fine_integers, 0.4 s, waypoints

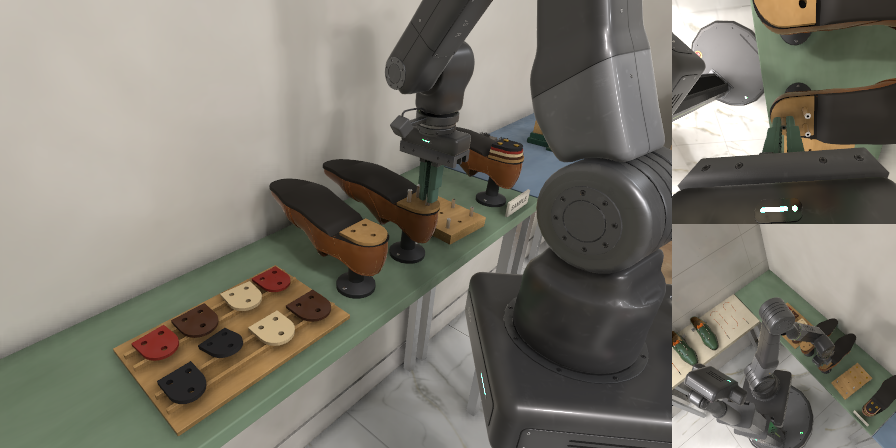R 227 -294 147, 0 0 -100, 78 -63 0, 7. Camera 305 464 519, 10 -86 -50, -99 -12 0
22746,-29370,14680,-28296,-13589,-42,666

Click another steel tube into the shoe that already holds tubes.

22702,-29379,14636,-28289,-13584,-51,1966
